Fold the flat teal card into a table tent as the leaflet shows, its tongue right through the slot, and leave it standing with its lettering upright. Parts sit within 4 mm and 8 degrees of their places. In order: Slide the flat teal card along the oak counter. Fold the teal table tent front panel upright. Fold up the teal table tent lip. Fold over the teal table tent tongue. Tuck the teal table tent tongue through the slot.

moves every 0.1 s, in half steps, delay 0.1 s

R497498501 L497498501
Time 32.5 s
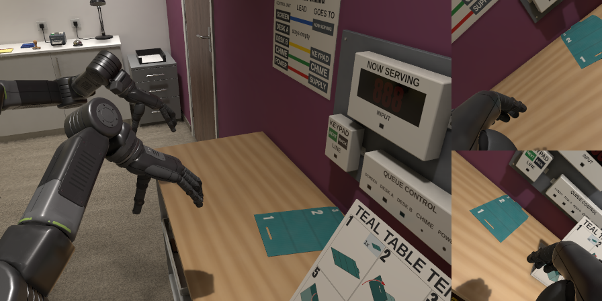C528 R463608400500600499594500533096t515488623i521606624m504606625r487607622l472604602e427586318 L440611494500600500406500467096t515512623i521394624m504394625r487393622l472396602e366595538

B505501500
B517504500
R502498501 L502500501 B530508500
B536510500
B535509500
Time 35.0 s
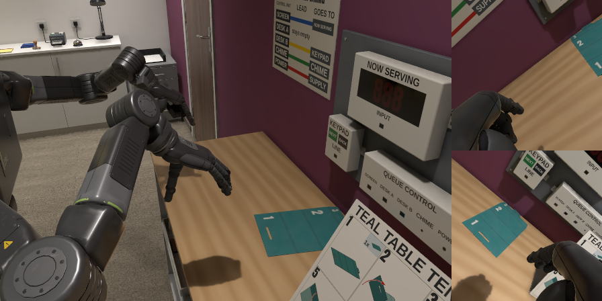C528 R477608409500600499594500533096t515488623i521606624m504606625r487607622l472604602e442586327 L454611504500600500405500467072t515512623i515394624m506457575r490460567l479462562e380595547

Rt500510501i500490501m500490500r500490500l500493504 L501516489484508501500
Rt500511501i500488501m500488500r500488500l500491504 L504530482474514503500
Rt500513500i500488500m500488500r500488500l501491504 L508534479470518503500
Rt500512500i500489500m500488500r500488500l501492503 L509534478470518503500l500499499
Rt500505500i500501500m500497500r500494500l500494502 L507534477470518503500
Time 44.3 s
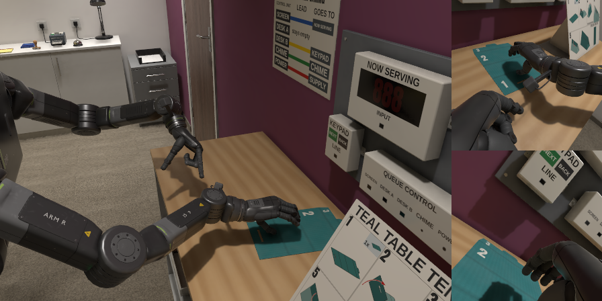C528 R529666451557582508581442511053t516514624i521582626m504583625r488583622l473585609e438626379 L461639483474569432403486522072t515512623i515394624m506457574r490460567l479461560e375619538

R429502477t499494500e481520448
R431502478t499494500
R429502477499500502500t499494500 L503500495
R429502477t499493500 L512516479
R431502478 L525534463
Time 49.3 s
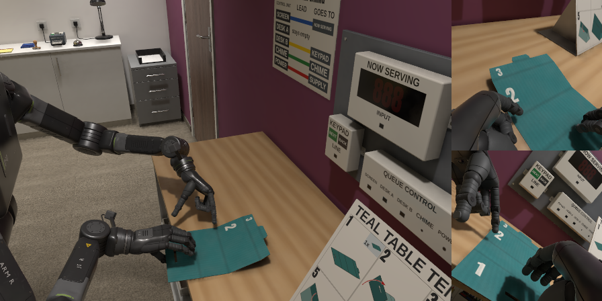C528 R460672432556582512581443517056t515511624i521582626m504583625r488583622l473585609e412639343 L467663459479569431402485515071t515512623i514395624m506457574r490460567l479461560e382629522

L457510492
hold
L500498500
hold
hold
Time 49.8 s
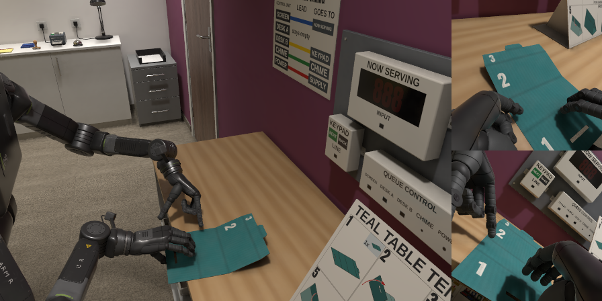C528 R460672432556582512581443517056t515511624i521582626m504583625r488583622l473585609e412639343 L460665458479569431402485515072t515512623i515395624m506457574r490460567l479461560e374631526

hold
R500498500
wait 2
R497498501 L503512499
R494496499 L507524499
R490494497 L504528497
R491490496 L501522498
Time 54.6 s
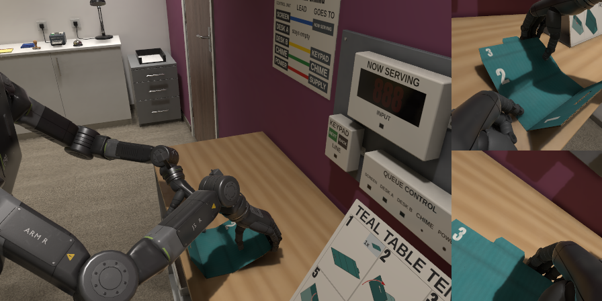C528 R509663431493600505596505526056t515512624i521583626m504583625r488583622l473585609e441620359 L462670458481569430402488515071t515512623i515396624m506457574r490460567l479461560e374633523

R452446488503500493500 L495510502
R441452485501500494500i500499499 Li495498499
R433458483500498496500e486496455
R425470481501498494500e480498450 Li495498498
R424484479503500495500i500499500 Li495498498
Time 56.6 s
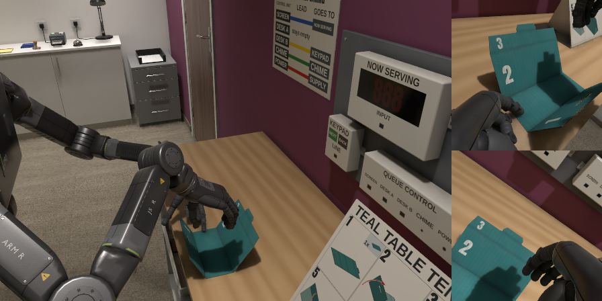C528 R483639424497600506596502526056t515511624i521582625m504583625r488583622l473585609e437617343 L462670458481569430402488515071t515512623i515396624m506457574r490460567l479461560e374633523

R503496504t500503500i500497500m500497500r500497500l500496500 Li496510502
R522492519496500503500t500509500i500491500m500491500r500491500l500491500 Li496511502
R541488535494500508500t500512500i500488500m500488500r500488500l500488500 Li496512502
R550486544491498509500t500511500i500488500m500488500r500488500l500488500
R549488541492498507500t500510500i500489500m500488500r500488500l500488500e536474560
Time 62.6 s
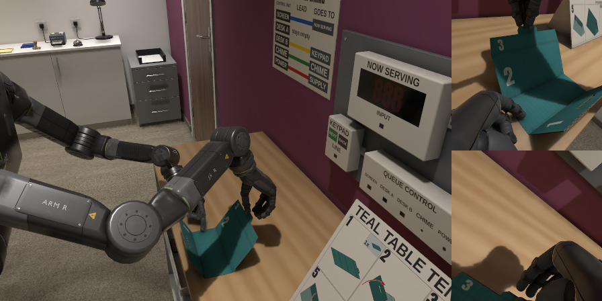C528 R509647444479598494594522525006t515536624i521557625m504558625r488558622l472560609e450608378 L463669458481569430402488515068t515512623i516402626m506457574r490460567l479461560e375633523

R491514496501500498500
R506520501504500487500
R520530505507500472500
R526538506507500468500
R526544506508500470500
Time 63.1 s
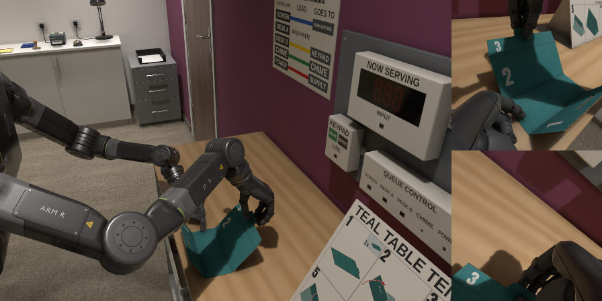C528 R510653444488599497596512525006t515536624i521557625m504558625r488558622l472560609e447613374 L463669458481569430402488515068t515512623i515402626m506457574r490460567l479461560e375633523

R520548505508500470500
R514550503509500469500t501501500e477534480
R506546501508500470500e477532480
R500540500508500475500m500499500
R498528499504500482500i500498500m500498500
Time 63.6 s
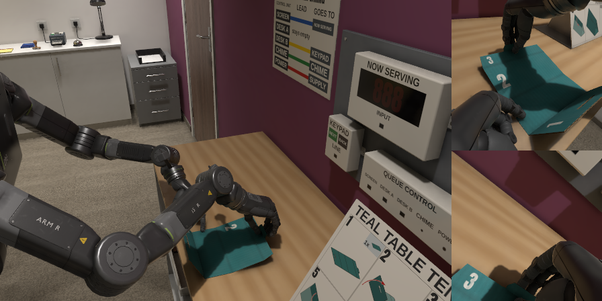C528 R516665445515599503596485525009t515535625i521558626m504559626r488558622l472560609e442621370 L463669458481569430402488515068t515512623i515403626m506457574r490460567l479461560e375633523

R496516500503500490500
R494506499501500498500m500498499 Li496506501
R490502497498500504500t500501500i500498499
R488498497497500510500
R488498497497500516500 Li496505500
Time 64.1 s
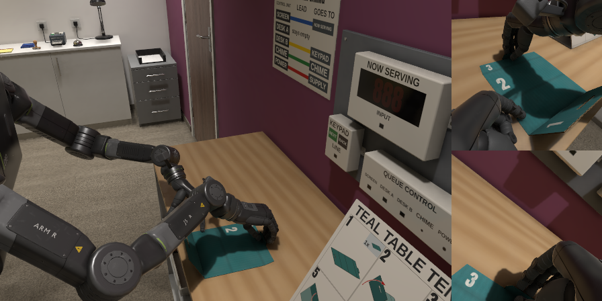C528 R515669445522597505594478525005t515538624i521557626m504558626r488558622l472560609e439625369 L463669458481569430402488515068t515512623i515403626m506457574r490460567l479461560e375633523

R492500498494500522500t500499500 Li496504500
R494500499494500526500 Li496503500
R496500500493500528500
R496502500493500528500t500499500m500497499 Li496502500
R494504499494500522500i500501500
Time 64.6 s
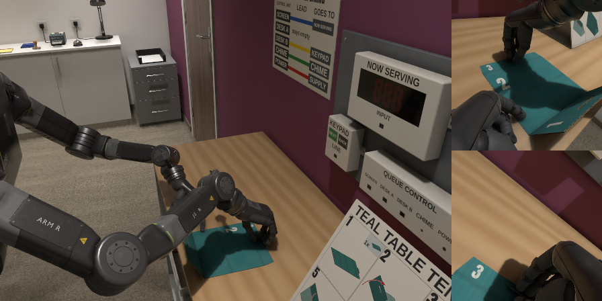C528 R513670444503600501597497526006t515537624i521557625m504559626r488558622l472560609e442621373 L463669458481569430402488515068t515512623i515403626m506457574r490460567l479461560e375633523

R495506497496500513500 Li496501499
Rm500498499 L494512499
Rm500501500 Li496501499
R496506498499500502500
Rm500502501 Li496502500
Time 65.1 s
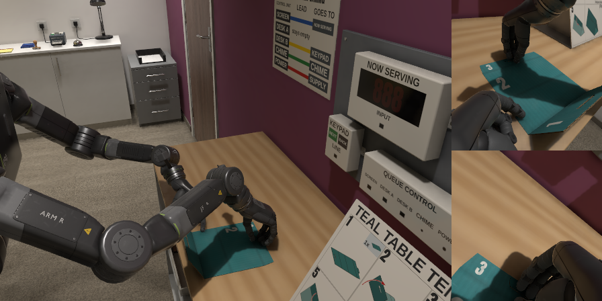C528 R512670444492600498596508526006t515536624i521558625m504556625r488558622l472560609e444618376 L462669458481569430402488515068t515512623i515402625m506457574r490460567l479461560e375633523

Ri500499500 Li496503501
Li496504501
hold
R499504497t500497500i500501500m500503500r500502500l500502500 Li496503500
R502492496499500502500t500492500i500508500m500509500r500508500l500508500 Li496502499
R507476495498500504500t500487500i500515500m500514500r500511500l500509500 Li496501499
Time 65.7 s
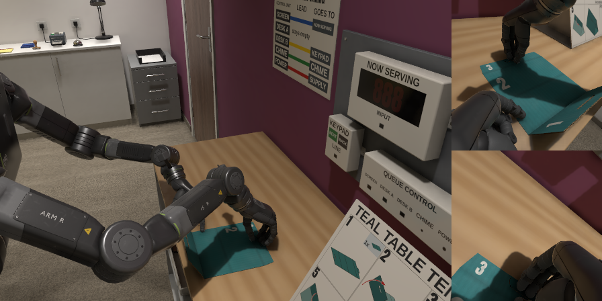C528 R512670444492600498596509526008t515535624i521558625m504558625r488559622l472561609e444618376 L463669458481569430402488515068t515512623i515402626m506457574r490460567l479461560e375633523

R514460485500502509500i500516500l500510500
R519454474503502517500i500507500r500506500l500507500
R526462455504502524500i500501500
R528474442504502524500i500498500 Li496503500
R519486456503500517500i500498500
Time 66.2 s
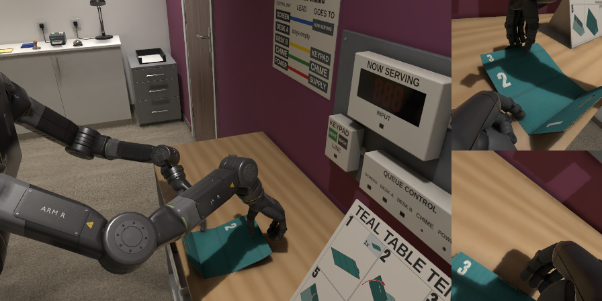C528 R516662439480598499595520525035t515523624i521573625m504572625r488571622l472574609e448613376 L463669458481569430402488515068t515512623i515402625m506457574r490460567l479461560e375633523

Li497504501
Li497504501
hold
hold
hold
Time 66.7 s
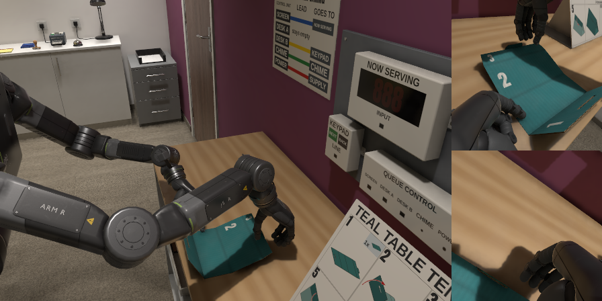C528 R518660433472596500593527525034t515522624i521571625m504572625r487571622l472574609e449610376 L463669458481569430402488515068t515512623i516403626m506457574r490460567l479461560e375633523

hold
Li496503500
Li496502500
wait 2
Li496501499
hold
Li496500499
Li496501500
hold
Li496502500
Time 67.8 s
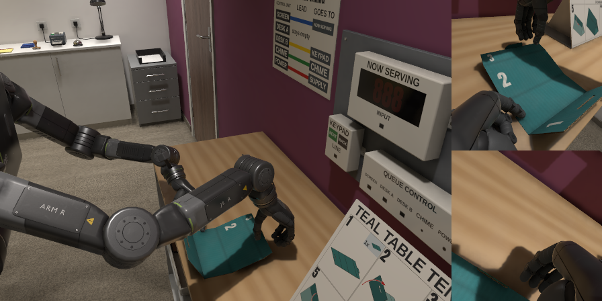C528 R518660433473596500593527525034t515522624i521571625m504572625r487571622l472574609e449610376 L463669458481569430402488515068t515512623i516402625m506457574r490460567l479461560e375633523

hold
R499512497501502498500
R498532495499502497500
R488534492499502497500e492514485
R477520493
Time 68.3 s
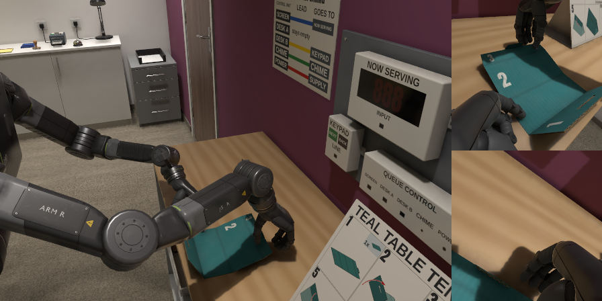C528 R518665433473596500594526524034t515522624i521571625m504572625r487572622l472574609e448611375 L463669458481569430402488515068t515512623i516402626m506457574r490460567l479461560e375633523

R472500493
R472490493 Li496502500
R475472492503500490500
R470458492505500476500
R459448489509500469500
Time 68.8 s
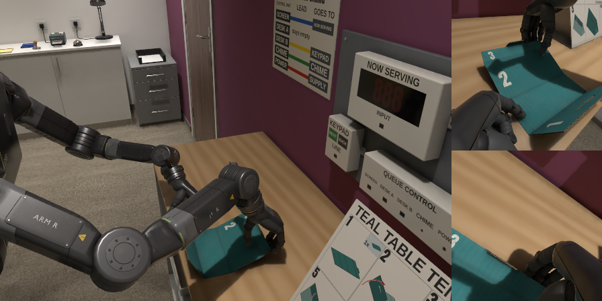C528 R512662431479598501595520524034t515522624i521571625m504572625r487572622l472574609e446615367 L463669458481569430402488515068t515512623i516402626m506457574r490460567l479461560e375633523

R446444487509500471500
R436448485505500480500
R432454485503500490500
R426466482501500494500
R425478481501498494500
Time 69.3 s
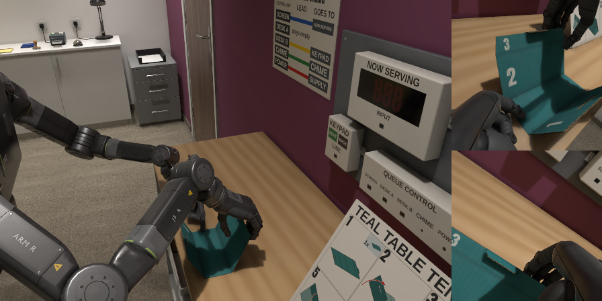C528 R497649428499600507597499524034t515522624i521571625m504572625r487572622l472574609e439619350 L463669458481569430402488515068t515512623i515402626m506457574r490460567l479461560e375633523

R425488481e477504456
R425496481501500498500e479502461
R429508481
R435516484
R446520487501500498500 Li496502500
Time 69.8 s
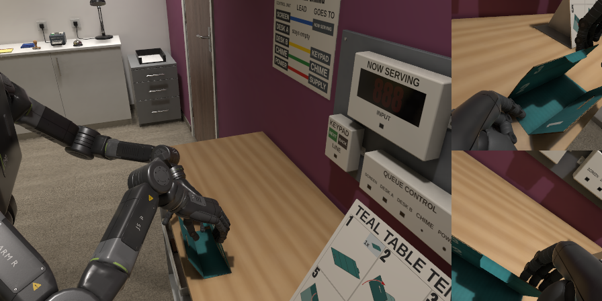C528 R478648422503600508597495524035t515522624i521572625m504572625r487572622l472574609e433620339 L463669458481569430402488515068t515512623i515402626m506457574r490460567l479461560e375633523

R458522491502500492500m500499500
R474520494504500482500 Li496501499
R484514497507500472500
R492510498508500466500
R497510501509500462500m500499500 Li496502500
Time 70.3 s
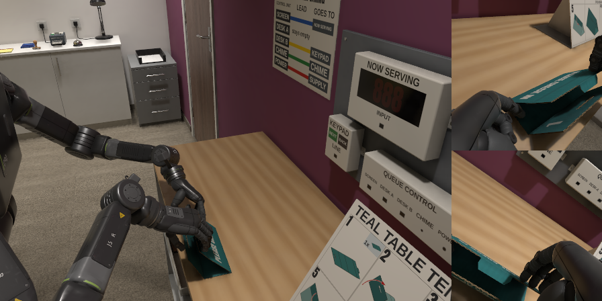C528 R470653421518598512595479524034t515522624i521571625m504572625r487572622l472574609e425624332 L462669458481569430402488515068t515512623i515401625m506457574r490460567l479461560e375633523

R508508502509500469500 Li496504501
R519506507506498478500 Li496505501
R531508509
R535512510500500496500
R531512509e512498512
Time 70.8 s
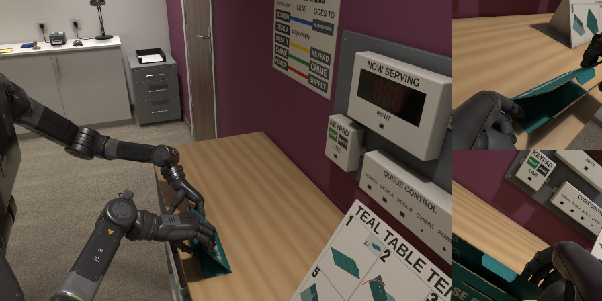C528 R475655422537591517589460523034t515522624i521571625m504571625r487572622l472574609e419627330 L462669458481569430402488515068t515512623i515402626m506457574r490460567l479461560e375633523

R526514506
R522514506
R515516505
R509510504
hold
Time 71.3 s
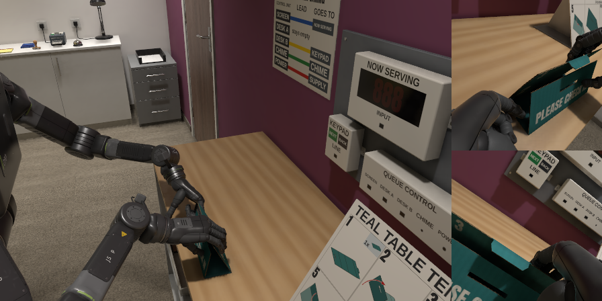C528 R481659423538591516588459523034t515522624i521571625m504571625r487572622l472574609e420627333 L463669458481569430402488515068t515512623i515402626m506457574r490460567l479461560e375633523

Li497503500
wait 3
Li497504500
R502502501
Rm501500500
Li497505501
Li497506501
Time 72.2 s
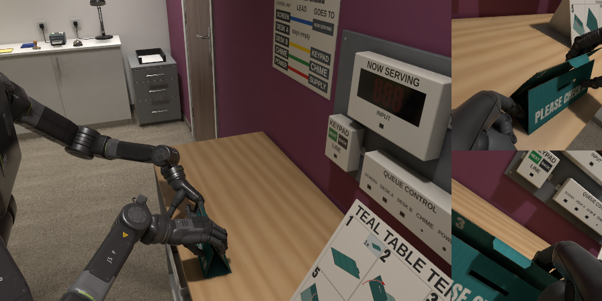C528 R482659423538591516588459523034t515522624i521571625m505571625r487572622l472574609e420628333 L463669458481569430402488515068t515512623i515402625m506457574r490460567l479461560e375633523

hold
Rm499500500 Li497506501
Li497507501
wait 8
Li497506501
hold
hold
R500504500
R500508500 Li497505500
R500510500
R502508501 Li497504500
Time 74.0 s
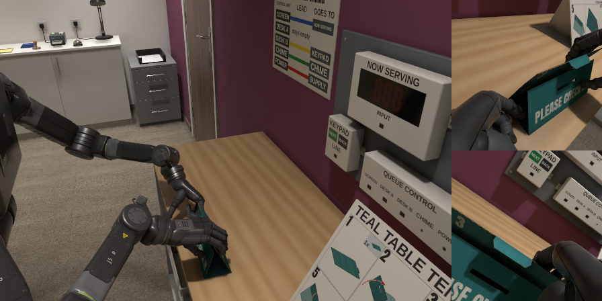C528 R482660423538591516588459523034t515522624i521571625m504572625r487572622l472574609e420628333 L463669458481569430402488515068t515512623i515403626m506457574r490460567l479461560e375633523

R502506501
R501504503 Li497505501
R501504503
R502502501 Li497506501
hold
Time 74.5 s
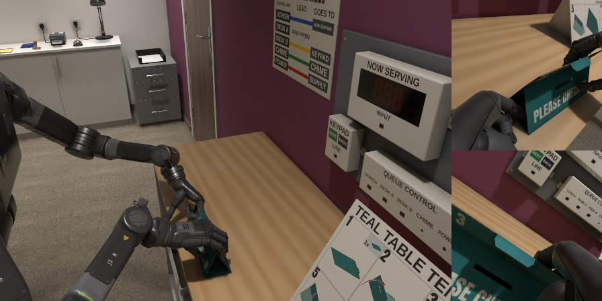C528 R482662424538591516588459523035t515522624i521572625m504572625r487572622l472574609e420628333 L463669458481569430402488515068t515512623i515402626m506457574r490460567l479461560e375633523

Li497505500
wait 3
Rm500499500 Li497505501
Rt500500501 Li497506501
Ri500499500
hold
Rm501499500
hold
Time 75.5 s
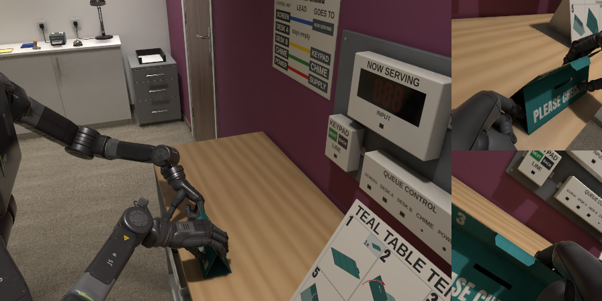C528 R482662423538591516588459523035t515522625i521571625m504572626r487572622l472574609e420628333 L463669458481569430402488515068t515512623i515402626m506457574r490460567l479461560e375633523

R500500500t500501499
R499496502m500499499
R497494501
R497492501
Rm499499500 Li498506501
R502498501
R502502501
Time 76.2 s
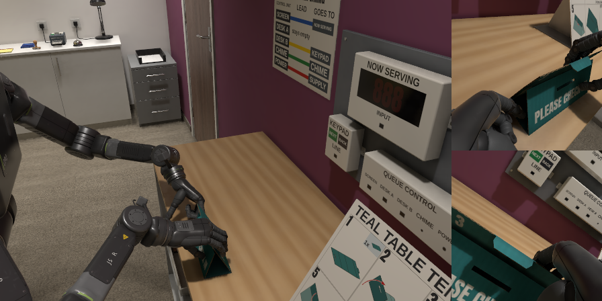C528 R482661423538591516588459523035t515522624i521571625m504571625r487572622l472574609e420628333 L463669458481569430402488515068t515512623i515403626m506457574r490460567l479461560e375633523

R502502501 Li497506501
R502504501t500502500
R502506501
Li497505500
Li497504500
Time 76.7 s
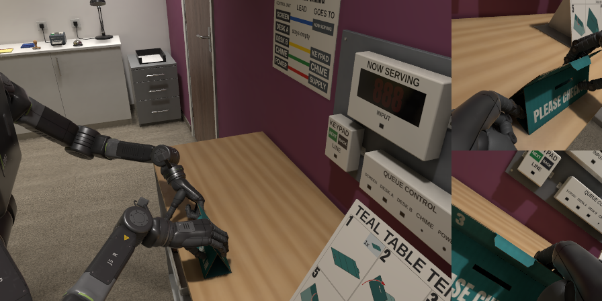C528 R482662423538591516588459523034t515523624i521571625m504571625r487572622l472574609e420628333 L463669458481569430402488515068t515512623i516403626m506457574r490460567l479461560e375633523

R502502501i500501500m501500500
hold
hold
Ri500499500
hold
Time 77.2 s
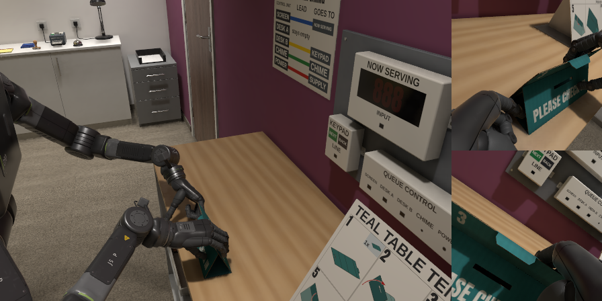C528 R482662424538591516588459523034t515523624i521572625m505572625r487572622l472574609e420628333 L463669458481569430402488515068t515512623i516402626m506457574r490460567l479461560e375633523

Rm499499500 Li496505501
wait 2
Li496504500
Li496503500
Li496502500
Rt500500499
R497498501 Li496501499
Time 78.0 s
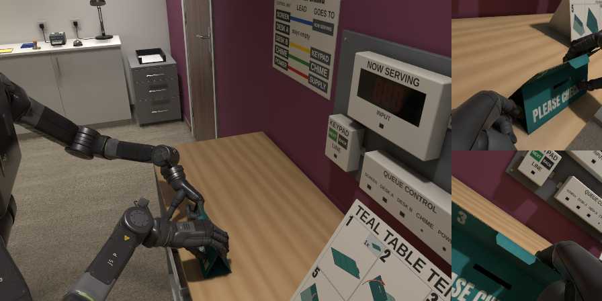C528 R482662424538591516588459523034t515523624i521572625m504572625r487572622l472574609e420628333 L462669458481569430402488515068t515512623i515402626m506457574r490460567l479461560e375633523

R496496500m501499500
R496494500 Li496500499
R498494499t500500501
Rt500498501
R502500501t500500501i500499500r500495500l500494500
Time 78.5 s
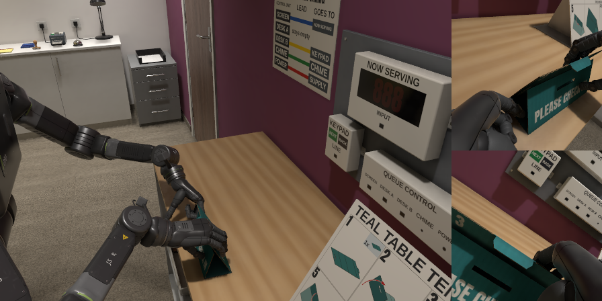C528 R481661423538591516588459523035t515521624i521572625m505571626r487572622l472574609e420628333 L462669458481569430402488515068t515512623i515401625m506457574r490460567l479461560e375633523

R504504502t500501500r500494500 Li496501500
R504506502 Li496502500
R502506501r500498499
R502506501r500498499
hold
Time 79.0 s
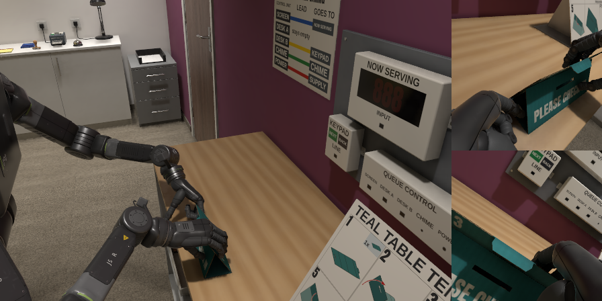C528 R482661423538591517588459523035t515521624i521571625m505571625r487568622l472568609e420629333 L462669458481569430402488515068t515512623i515401626m506457574r490460567l479461560e375633523

Rt501500500r500499500 Li497502500
hold
hold
hold
Rt500501500
hold
hold
hold
Li497503500
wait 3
R502502501 Li497504500
R502498501
R502496501 Li497504501
R502494501 Li497506501
R502498501
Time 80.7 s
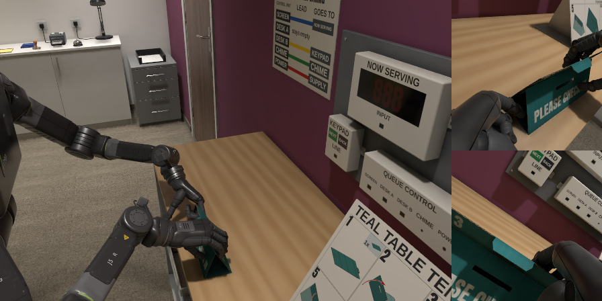C528 R482661424538591516588459523036t515520624i521571625m505571625r487568622l472568609e420628333 L463669458481569430402488515068t515512623i516402625m506457574r490460567l479461560e375633523

R502500501t500501500
R502504501
R502504501 Li497506501
R502506501
R502506501
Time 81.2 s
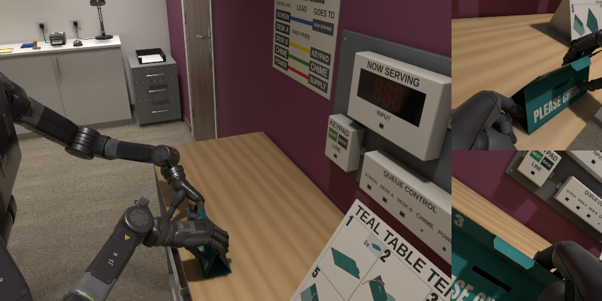C528 R482661424538591516588459523036t515520624i521571625m505571625r487568622l472568609e420629334 L463669458481569430402488515068t515512623i516402626m506457574r490460567l479461560e375633523

R502506501
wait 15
Rt500503500i500499500
Rt501507499i500497499m500498499r500498499
hold
hold
